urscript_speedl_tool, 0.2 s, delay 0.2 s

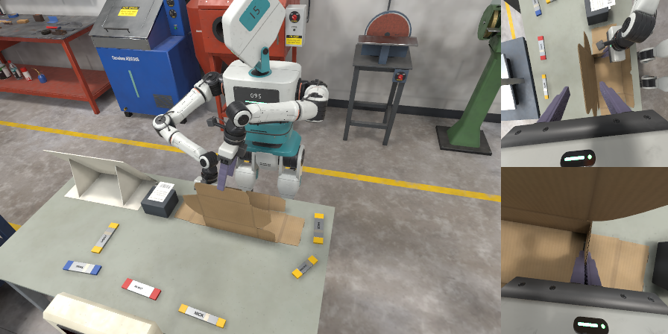R -246 1051 878, -8 96 -28, -95 0 30, 3. L -136 735 761, -26 96 -6, 30 14 95, 75. Base. Camera 1869, -5 67 74, 100 7 0

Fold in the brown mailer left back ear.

speedl(in_tool([0.000, 0.000, 0.000, 0.00, 0.00, 0.00]), a=5) # right
rq_move(255) # right
speedl(in_tool([-0.038, 0.011, 0.169, 0.00, 0.00, 0.03]), a=5) # left
rq_move(186) # left
set_base([0.000, 0.000, 0.00])
